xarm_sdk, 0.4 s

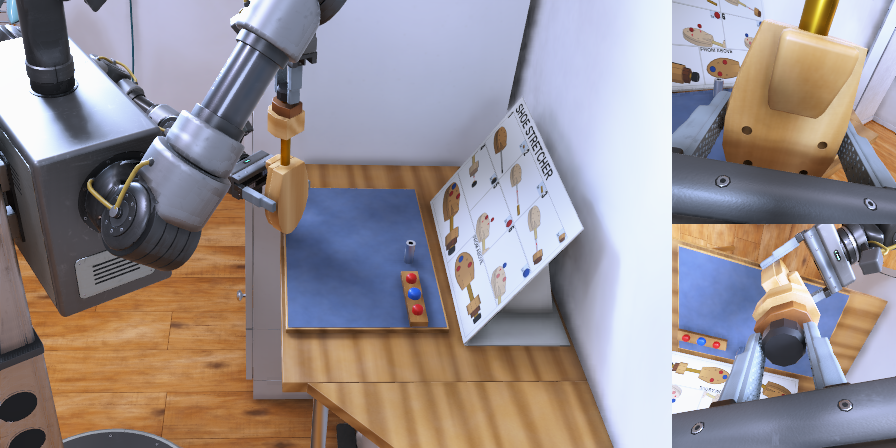R 450 1 341, 0 0 -100, 6 100 0, 34. L 453 -5 123, 26 -96 0, -96 -26 1, 87. Base. Camera -272 -1082 1057, 49 62 -61, 81 -58 6
right.set_servo_cartesian([450.1, 1.1, 341.3, -179.7, -0.2, 176.8])
right.set_gripper_position(265)
left.set_servo_cartesian([453.0, -5.5, 122.8, 86.4, -89.3, 18.8])
left.set_gripper_position(675)
base.move(0.0, 0.0, 0.0)

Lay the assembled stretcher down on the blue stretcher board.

right.set_servo_cartesian([449.8, 0.3, 341.1, -179.4, 0.3, 122.5])
right.set_gripper_position(78)
left.set_servo_cartesian([452.9, -5.4, 123.9, 86.0, -89.2, 19.3])
left.set_gripper_position(599)
